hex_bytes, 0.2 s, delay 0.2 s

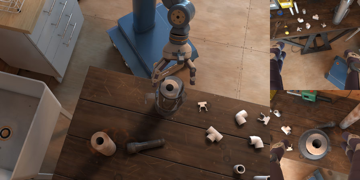R 107 864 315, -5 78 -63, -100 -9 -3, 117, tips 0 -67 146, 12 66 147, -12 66 147. L 530 778 628, -30 72 -62, -89 3 45, 126, tips 0 75 145, 12 -74 147, -12 -74 147. Camera 2066, -3 95 31, 100 3 0

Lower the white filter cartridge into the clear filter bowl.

7DC7FD836800800800146800800800800800800800800800800800800800800800000800800800800800800800800800
